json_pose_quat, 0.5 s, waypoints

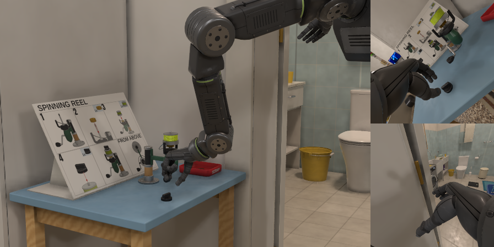R 491 -103 460, 59 47 -66, 64 -76 2, 81, tips 13 -10 103, 18 89 104, 3 90 105, -11 90 102, -24 88 86. L 372 469 65, 26 21 -94, -86 -38 -33, 21, tips 13 -22 104, 20 -56 106, 5 -56 105, -9 -34 56, -18 -33 50. Base. Camera -831 1138 437, 85 -50 -16, -51 -86 0
{"right": {"position": [0.491, -0.103, 0.460], "rotation": [0.132, -0.853, -0.316, -0.393], "gripper": 0.081, "thumb": [0.013, -0.010, 0.103], "index": [0.018, 0.089, 0.104], "middle": [0.003, 0.090, 0.105], "ring": [-0.011, 0.090, 0.102], "little": [-0.024, 0.088, 0.086]}, "left": {"position": [0.372, 0.469, 0.065], "rotation": [0.163, -0.829, 0.532, -0.055], "gripper": 0.021, "thumb": [0.013, -0.022, 0.104], "index": [0.020, -0.056, 0.106], "middle": [0.005, -0.056, 0.105], "ring": [-0.009, -0.034, 0.056], "little": [-0.018, -0.033, 0.050]}, "base": [0.000, 0.000, 0.000]}

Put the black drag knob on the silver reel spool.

{"left": {"position": [0.381, 0.475, 0.051], "rotation": [0.096, -0.834, 0.543, -0.032], "gripper": 0.020, "thumb": [0.013, -0.024, 0.105], "index": [0.020, -0.057, 0.106], "middle": [0.005, -0.057, 0.106], "little": [-0.017, -0.032, 0.050]}}
